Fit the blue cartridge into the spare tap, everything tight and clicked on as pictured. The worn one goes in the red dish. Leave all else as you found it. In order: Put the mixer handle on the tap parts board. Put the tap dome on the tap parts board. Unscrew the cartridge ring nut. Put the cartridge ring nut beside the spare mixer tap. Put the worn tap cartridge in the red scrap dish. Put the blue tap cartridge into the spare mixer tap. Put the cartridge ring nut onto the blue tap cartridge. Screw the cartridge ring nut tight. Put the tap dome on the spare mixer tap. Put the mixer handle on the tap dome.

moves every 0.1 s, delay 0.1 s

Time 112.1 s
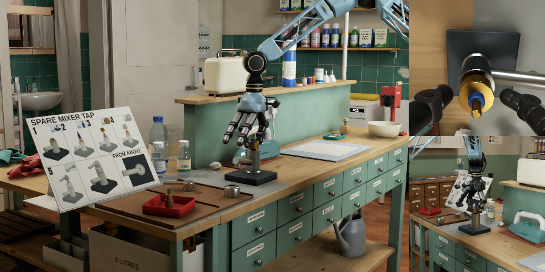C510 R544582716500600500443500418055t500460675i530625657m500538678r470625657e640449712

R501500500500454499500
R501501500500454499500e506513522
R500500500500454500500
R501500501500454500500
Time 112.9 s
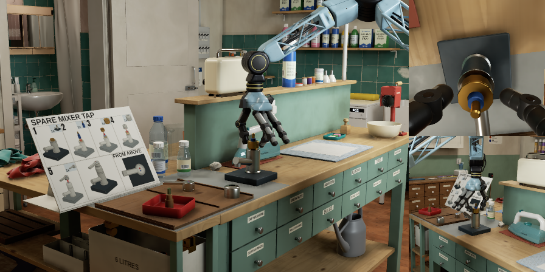C510 R545582715500600500572500430055t500460675i530625657m500538678r470625657e646458728

R501500501500456499500
R500500500500460499500
R500500500500467500500
R501500501500478500500
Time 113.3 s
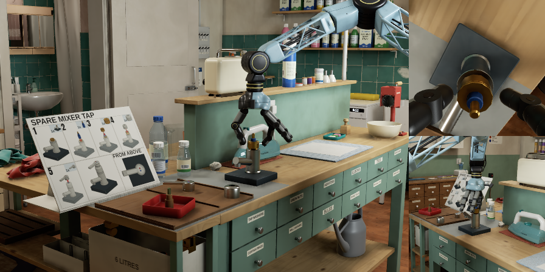C510 R545582716500600500599500486055t500460675i530625657m500538678r470625657e648465735

R501500500
hold
hold
hold
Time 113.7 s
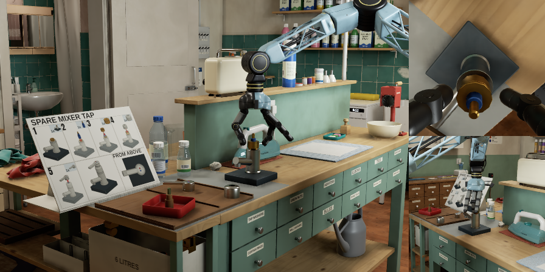C510 R545582716500600500600500500055t500460675i530625657m500538678r470625657e649467737

Rt500503500m500497500
Rt500504500m500495500
Rt500504500
Rt500504500m500495500
Rt500504500m500495500
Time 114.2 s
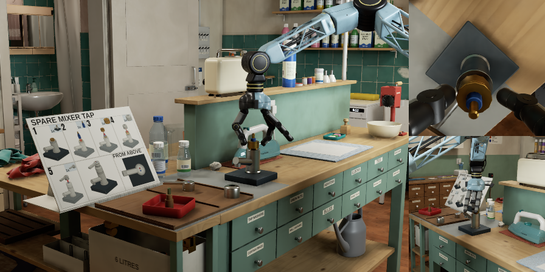C510 R545582716500600500600500499047t500463676i530625657m500534678r470625657e649467737

Rt500504500
Rt500499500m500496500
Rm500496500
Rm500496500
Rt500501500m500499500
Rt500511497i500496503m500485495r500496503
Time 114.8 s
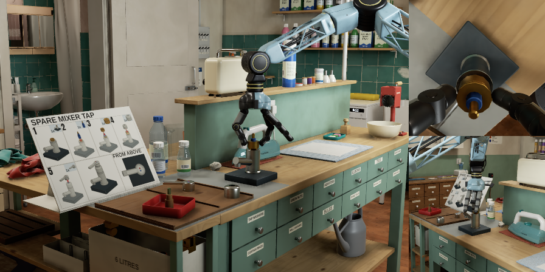C510 R545582716500600500600500499041t500463676i530625657m500527678r470625657e649467737

Rt500521494i500493506m500471488r500493506
Rt500527491i500492506m500462482r500493506
Ri500492506r500492506
R500499500500507500500t500526491i500492506m500462482r500492506e500500501
R500499499500518500500i500492505r500492506
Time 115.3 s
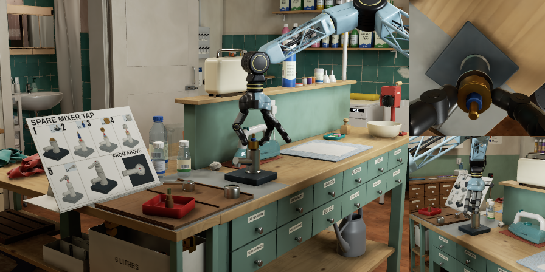C510 R545582716500600500600500499036t500466675i530616664m500525677r470617663e649467737

R500499499500530501500i500492505r500492505
R500499499500539501500i500492505r500492505
R499499499500543500500i500492505r500492505
R499499500500545500500i500492505r500492505
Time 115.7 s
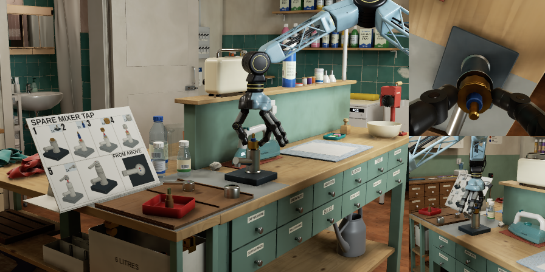C510 R545582715500600500591500459036t500467675i530606670m500525677r470607670e648463734

R499499500500546500500i500491504
R499499500500546501500e495488484
R499500500500545501500
R499499501500545500500
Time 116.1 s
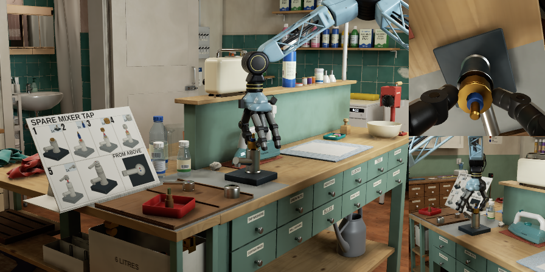C510 R545582715500600500544500410036t500467675i530596675m500526677r470599675e645457726

R499500501500546500500
R499500501501546500500
R499500501501546500500
R499500502500546500500
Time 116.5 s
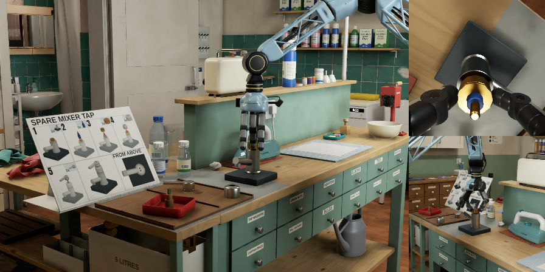C510 R544582715500600500477500403036t500467675i530595676m500526677r470599675e642452718

R500500502500547500500
R500500502501548500500e494492482
R500500502501548500500
R501500502500548500500
